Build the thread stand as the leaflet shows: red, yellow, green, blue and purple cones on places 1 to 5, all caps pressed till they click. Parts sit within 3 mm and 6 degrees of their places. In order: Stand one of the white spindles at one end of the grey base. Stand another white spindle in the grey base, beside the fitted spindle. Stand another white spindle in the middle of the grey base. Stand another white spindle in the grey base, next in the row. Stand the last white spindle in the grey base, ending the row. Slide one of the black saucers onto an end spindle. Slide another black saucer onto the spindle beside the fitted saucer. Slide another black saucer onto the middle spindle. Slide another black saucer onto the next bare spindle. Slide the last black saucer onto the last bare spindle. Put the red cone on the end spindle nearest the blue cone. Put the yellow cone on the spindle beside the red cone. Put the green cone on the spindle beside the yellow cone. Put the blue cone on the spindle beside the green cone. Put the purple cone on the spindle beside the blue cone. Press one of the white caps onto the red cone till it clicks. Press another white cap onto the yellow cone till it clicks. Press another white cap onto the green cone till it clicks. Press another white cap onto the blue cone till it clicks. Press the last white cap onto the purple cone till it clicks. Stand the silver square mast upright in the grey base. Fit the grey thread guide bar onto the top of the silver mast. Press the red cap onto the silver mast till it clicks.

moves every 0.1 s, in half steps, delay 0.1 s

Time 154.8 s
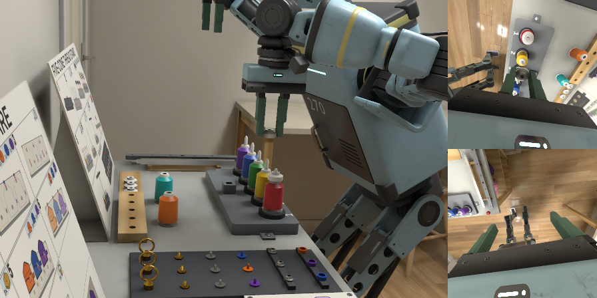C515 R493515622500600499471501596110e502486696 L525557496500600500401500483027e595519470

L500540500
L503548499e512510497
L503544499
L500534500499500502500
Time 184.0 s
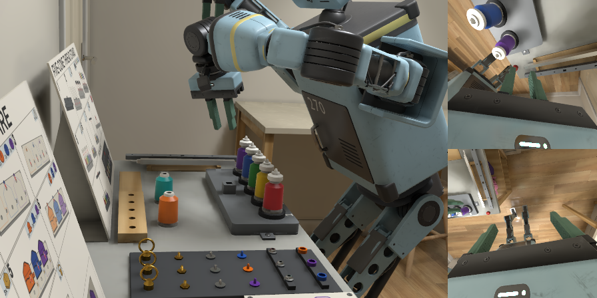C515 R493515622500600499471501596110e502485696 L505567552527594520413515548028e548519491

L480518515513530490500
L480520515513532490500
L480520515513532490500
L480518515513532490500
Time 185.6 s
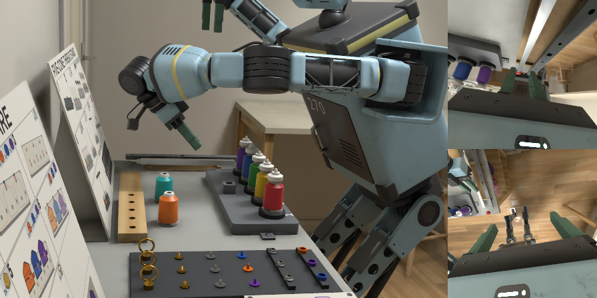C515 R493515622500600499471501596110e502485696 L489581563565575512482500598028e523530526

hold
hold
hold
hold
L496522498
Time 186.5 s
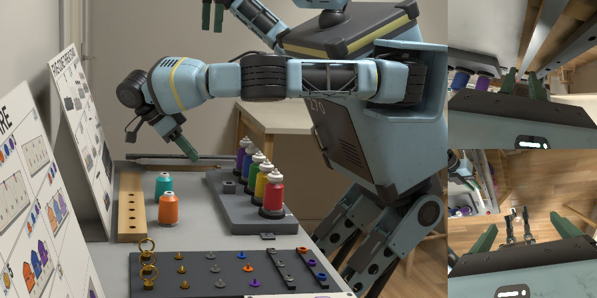C515 R493515622500600499471501596110e502486696 L488590563566574511483500599028e522534529

L501518498
L500508500
hold
L500500500500500500472
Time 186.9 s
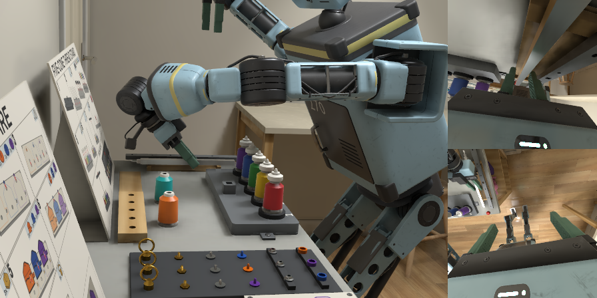C515 R493515622500600499471501596110e502486696 L488593563566574511483501599028e522536529

L500500500
hold
hold
L500496500
L501474498
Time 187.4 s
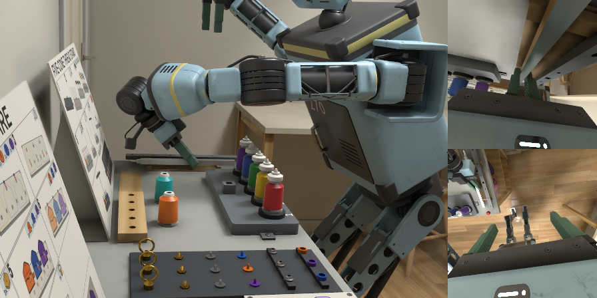C515 R493515622500600499471501596110e502486696 L488593563566574511483501599011e522536529

L502450496499498502500
L502442490493494506500
L505448483487488510500e513450464
L509456475481482513500e517448457
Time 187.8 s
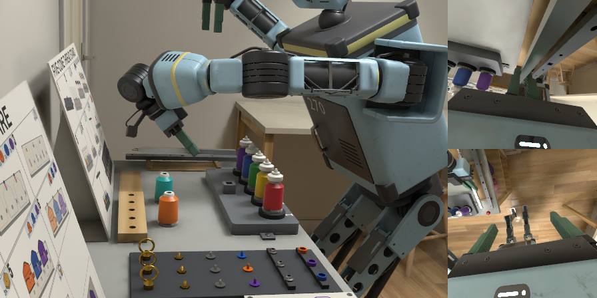C515 R493515622500600499471501596110e502486696 L489584562564576510481502598011e523531526

L508462471478480516500e525448454
L509462469478480516500
L509460469478480516500
L507460468475478517500
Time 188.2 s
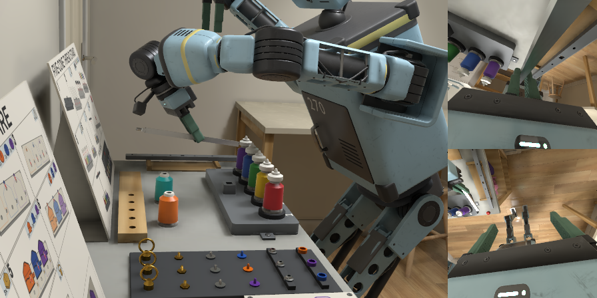C515 R493515622500600499471501596110e502485696 L491575556554584506467515593011e528519516

L507460468475478517500
L510460467476480516500
L510460467478480516500
L510458467477480518500
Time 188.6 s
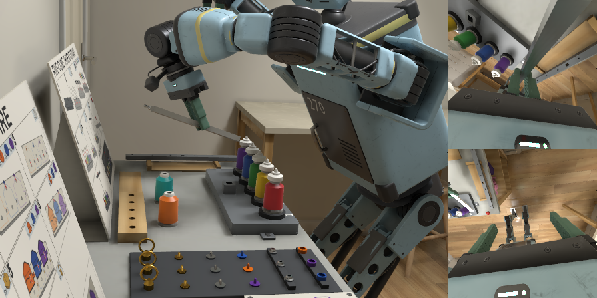C515 R493515622500600499471501596110e502486696 L493566549542591497450526582011e535509510

L510458467475480517500e532450488
L510458467475480517500
L508460466475478517500
L508464466478478516500
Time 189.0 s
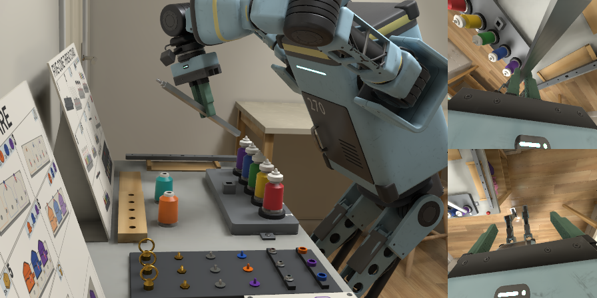C515 R493515622500600499471501596110e502486696 L495557542531594486434532568011e542499506

L510468467478480516500
L511474465475480517500
L512480464475480517500
L512490464476480516500
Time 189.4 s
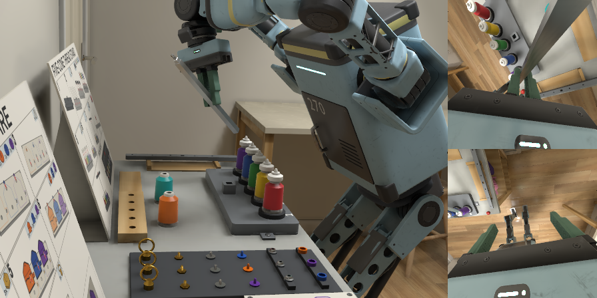C515 R493515622500600499471501596110e502486696 L497551534522594473420533550011e548492504

L511500465476478516500e519478497
L513508466475480517500
L512512468475480517500
L513516466477480518500
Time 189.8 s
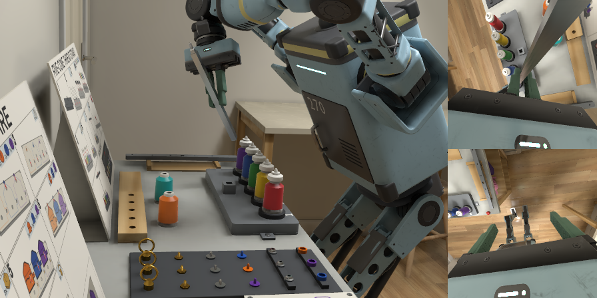C515 R493515622500600499471501596110e502485696 L500550526515590459409529530011e552488503

L511514465477480518500
L513514466475480517500e502504495
L513516466476478516500e499516488
L513516466478478516500e498514490
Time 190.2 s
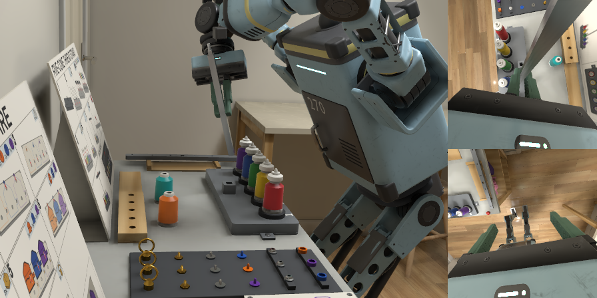C515 R493515622500600499471501596110e502485696 L503554519511582445403520510011e554488502

L513514466477480518500
L514512469476482516500
L514512473478482514500
L509510480484486511500
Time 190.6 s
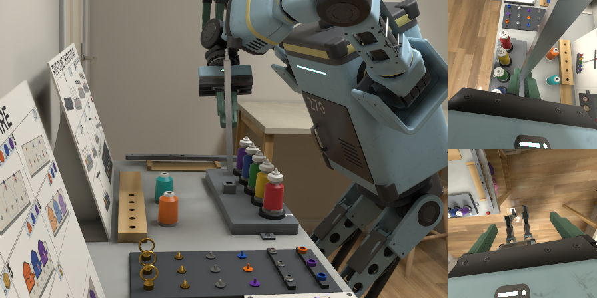C515 R493515622500600499471501596110e502485696 L506557511511573432401508492011e553489501

L506506487490492507500
L503502493494494504500
L502502495497496503500
hold
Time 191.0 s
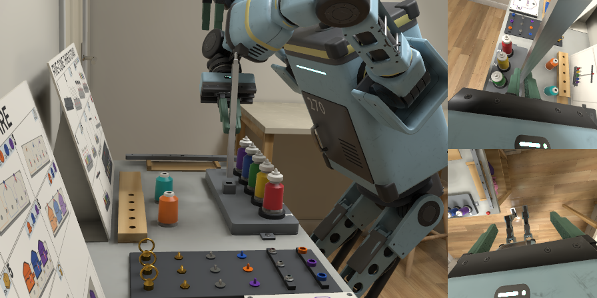C515 R493515622500600499471501596110e502485696 L508558508513567427401501484011e552490501

hold
hold
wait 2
L501508503497500501500
L503516503
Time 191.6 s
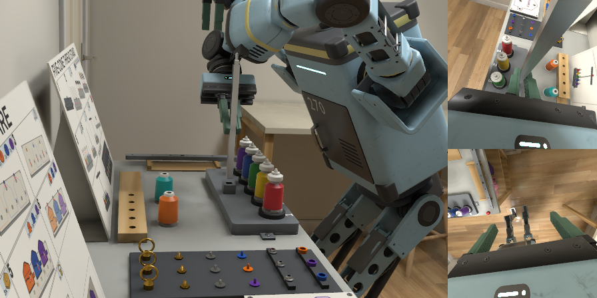C515 R493515622500600499471501596110e502485696 L508559508513567427401500483011e552490501

L503520503497500501500
L502520501
L500524500
L500528500
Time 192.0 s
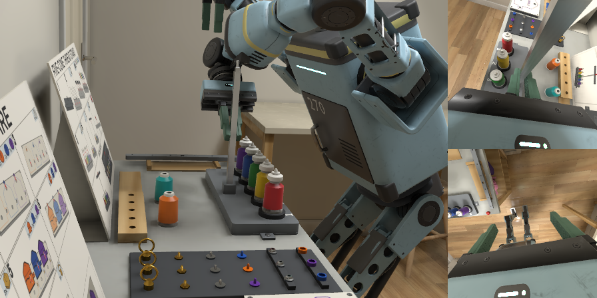C515 R493515622500600499471501596110e502485696 L508563508512566426401499483011e551492501

L500528500
L500526500
L500520500
L500514500
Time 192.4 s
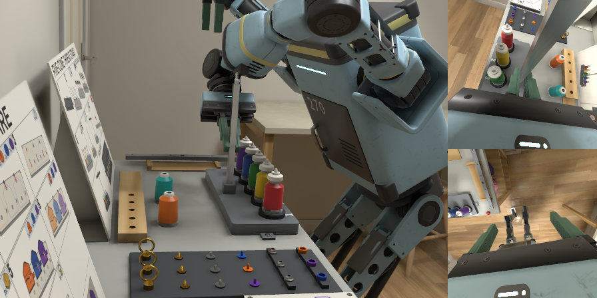C515 R493515622500600499471501596110e502485696 L508569508512566426401499483011e548495501

L500508500
hold
hold
L500500500500500500521
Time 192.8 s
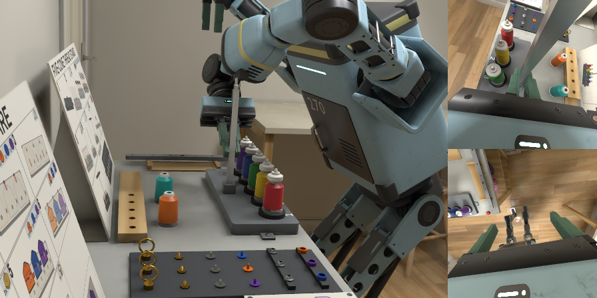C515 R493515622500600499471501596110e502485696 L508571508512566426401499483011e548496501

hold
hold
hold
L497496512e497488512
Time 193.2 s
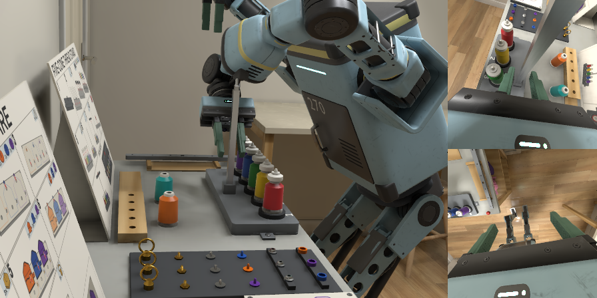C515 R493515622500600499471501596110e502485696 L508571508512566426401499483032e548496501

L494486534e487488525
L489482554503504499504e482490531
L483484563505510498500
L478492556507516494500
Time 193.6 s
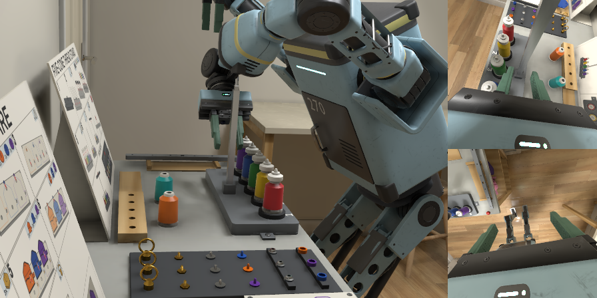C515 R493515622500600499471501596110e502486696 L506568517511567427401500485036e545494506

L474504543511522490500
L472512534516528489500
L470514533516530489500
L471514535516530488500
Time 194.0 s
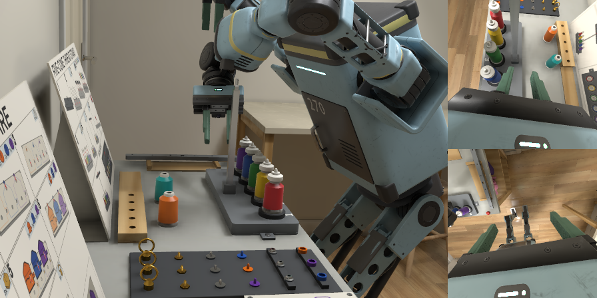C515 R493515622500600499471501596110e502486696 L500569526503573432400507504036e542495510

L471514535516530488500
L471514535516530489500
L471514535516530489500
L471512535516530489500e494506504
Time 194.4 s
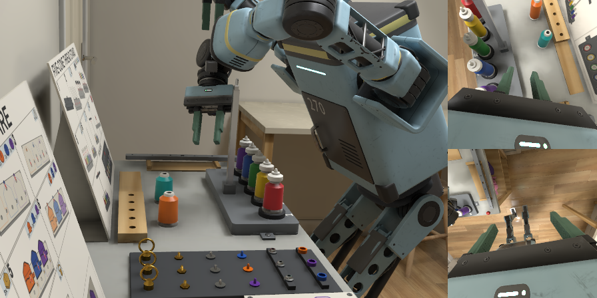C515 R493515622500600499471501596110e502486696 L494572534495581441405514527036e540497510

L471512535516530489500
L473512536516530489500
L473514536516530488500
L473514536516530488500
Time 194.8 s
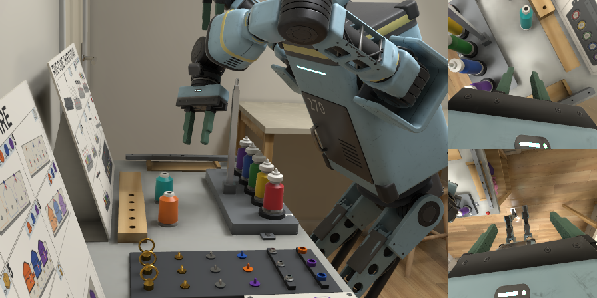C515 R493515622500600499471501596110e502486696 L488575542490588453415517550036e538500511

L472514538516530489500
L473514536516530489500
L475512537516530489500
L475512537516530489500
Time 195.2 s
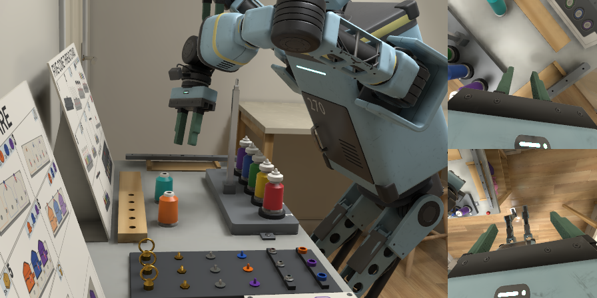C515 R493515622500600499471501596110e502486696 L481578550489593466431517570036e535504512

L475512537516530489500
L475512537516530489500
L475512537516530489500
L475512537516530489500
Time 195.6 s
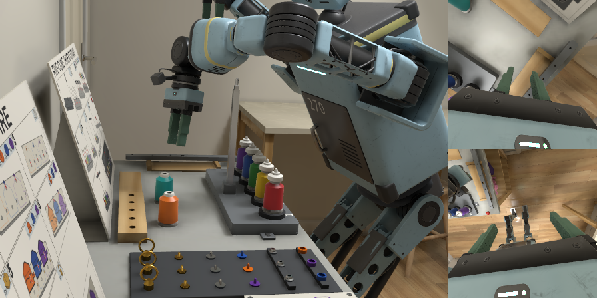C515 R493515622500600499471501596110e502486696 L476580558491597480450513586036e532509514

L475512537516530488500e486522518
L476512535516528489500
L479510532515526491500
L483508528512522492500
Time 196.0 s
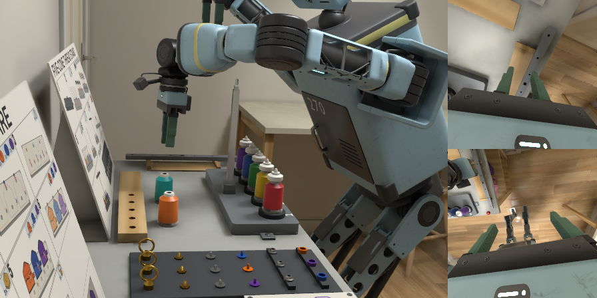C515 R493515622500600499471501596110e502486696 L470583566496600493471506596036e529515518

L487506519509516495500
L493504512506510496500
L495502507503506497500
L498502504
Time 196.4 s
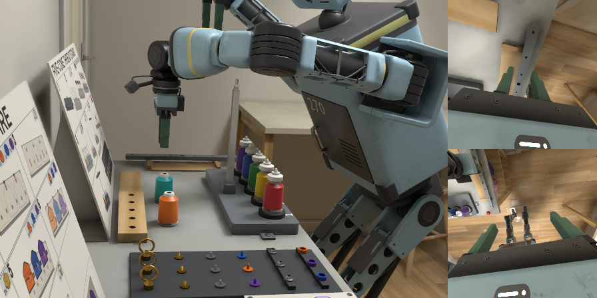C515 R493515622500600499471501596110e502486696 L468584570500600500482500598036e526519521

hold
hold
hold
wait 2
L498518499
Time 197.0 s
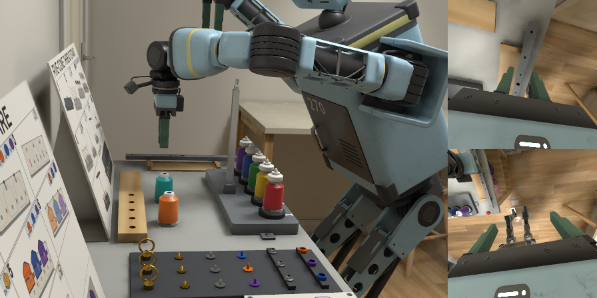C515 R493515622500600499471501596110e502486696 L468584570500600500483500598036e526519521

L498534499
L498534499
L498524499
L500520500
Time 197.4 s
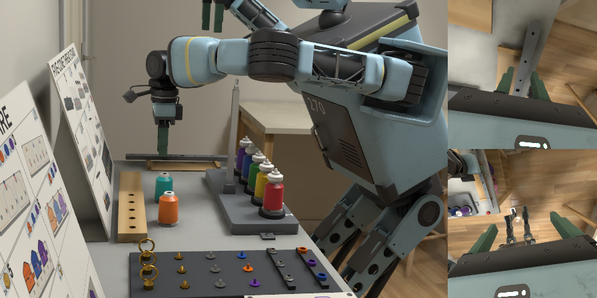C515 R493515622500600499471501596110e502486696 L467590570500600500482500598036e526522521

L500514500
hold
hold
L502500501500500500472
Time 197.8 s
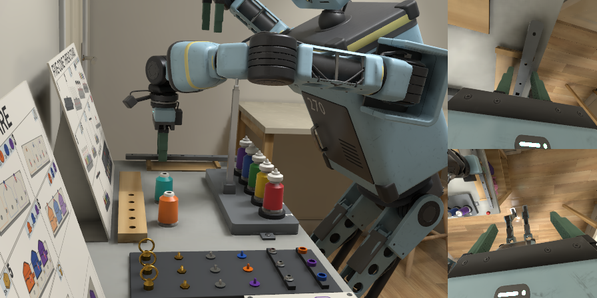C515 R493515622500600499471501596110e502486696 L467592570500600500482500598036e525524521

hold
L500500500
hold
L500496500
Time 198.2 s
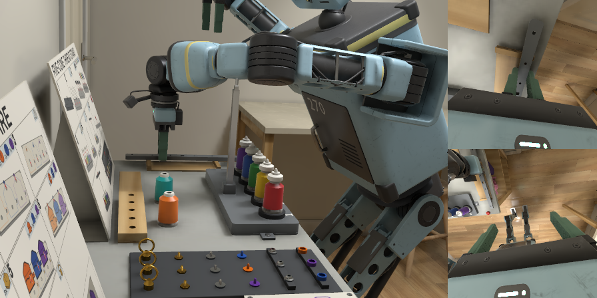C515 R493515622500600499471501596110e502486696 L467592570500600500482500598019e525524521

L500476500
L500448500
L500420500
L501406498e509446504
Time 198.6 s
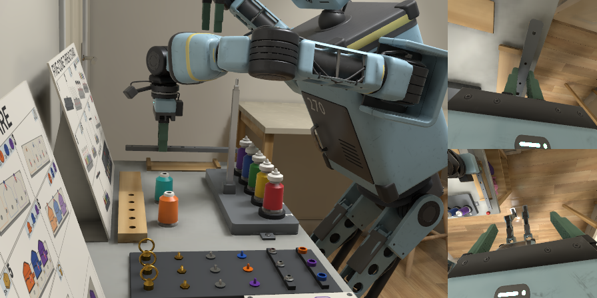C515 R493515622500600499471501596110e502486696 L467585570500600500483500598019e526521521

L509404484500492500500
L520414469500482500500
L528436456501474498500
L531452450501470498500
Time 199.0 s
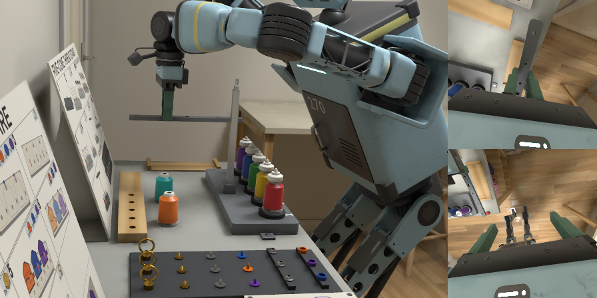C515 R493515622500600499471501596110e502485696 L470565565499600500474500596019e530510518

L534458447500466500500
L537458446498464499500
L538456444500464500500
L537456442501466498500e547472457
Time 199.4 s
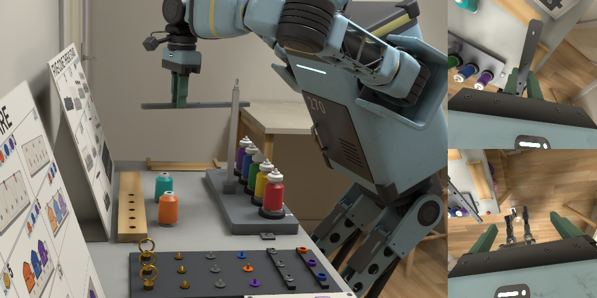C515 R493515622500600499471501596110e502485696 L478556554500600500449500586019e538504508

L537456442501466498500
L536456444498466499500
L536454444498464499500
L536456444500464500500
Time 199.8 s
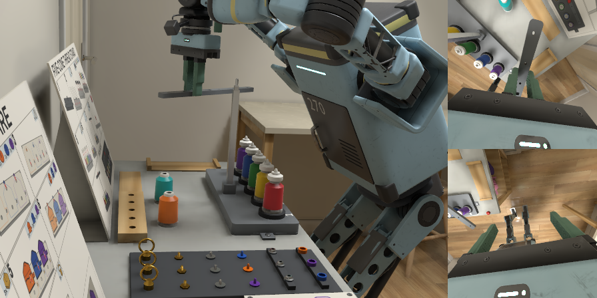C515 R493515622500600499471501596110e502486696 L487546541500600500428500570019e548499498

L537458442500466500500
L538456443501466498500
L538456444501464498500e548482475
L535458445498464499500
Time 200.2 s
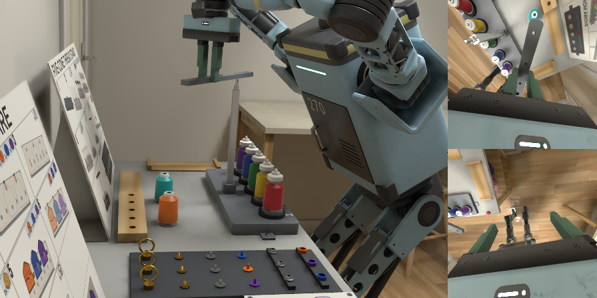C515 R493515622500600499471501596110e502486696 L495536528500600500412500548019e559496491

L533466449498466499500
L531474450500466500500
L536480444500466500500
L541484437500464500500
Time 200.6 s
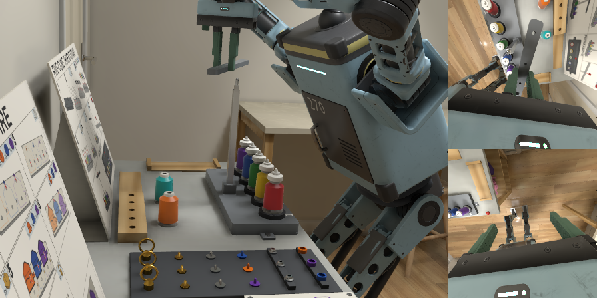C515 R493515622500600499471501596110e502485696 L502529517500600500403500523019e569494486

L541490437500464500500e550506476
L537496442500466500500
L534500447499468497500
L529502454499472497500e527526479
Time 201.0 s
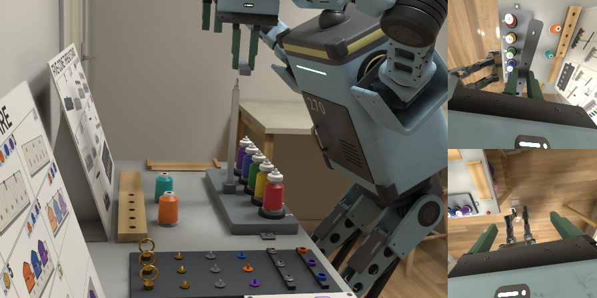C515 R493515622500600499471501596110e502486696 L511527504499600500400499496019e580496481

L520504469500480500500e518524484
L510506483500488500500
L506508492
L502510496
